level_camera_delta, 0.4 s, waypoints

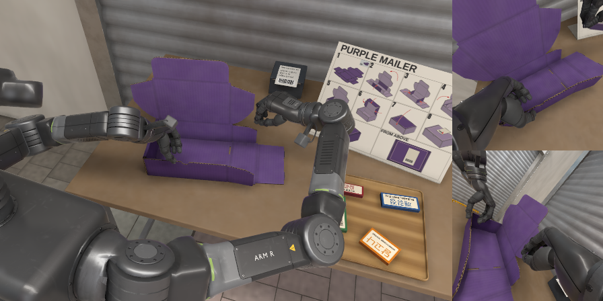R 99 689 743, -42 85 33, -66 -53 53, 0, tips 14 44 123, 22 53 126, 4 53 124, -12 51 121, -28 53 110. L -137 763 688, 29 95 -11, -18 -6 -98, 24, tips 15 -27 124, 21 -66 125, 4 -67 125, -12 -67 122, -27 -69 109. Base. Camera 1651, 0 74 68, 100 -1 0

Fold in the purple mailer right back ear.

R500500500t501504499i499497499m500500500r500500500l500500500 L505546501496500500500t500500500i500499500m500500500r500500500l500500500 B500500500
